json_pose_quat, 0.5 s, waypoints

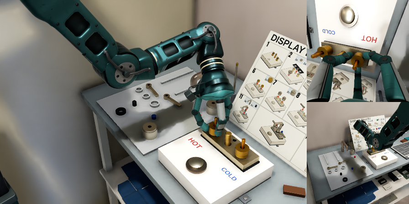R 445 -179 87, -13 -20 -97, 50 83 -24, 32, tips 0 -23 153, 20 12 153, -22 13 152. Base. Camera -131 -602 693, 52 61 -59, 74 -67 -4
{"arm": {"position": [0.445, -0.179, 0.087], "rotation": [0.034, -0.267, -0.956, 0.116], "gripper": 0.032, "thumb": [0.000, -0.023, 0.153], "index": [0.020, 0.012, 0.153], "middle": [-0.022, 0.013, 0.152]}, "base": [0.000, 0.000, 0.000]}

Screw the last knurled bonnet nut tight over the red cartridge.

{"arm": {"position": [0.444, -0.180, 0.091], "rotation": [-0.028, 0.218, -0.969, 0.116], "gripper": 0.037, "thumb": [0.000, -0.024, 0.153], "index": [0.021, 0.012, 0.152], "middle": [-0.024, 0.014, 0.152]}}
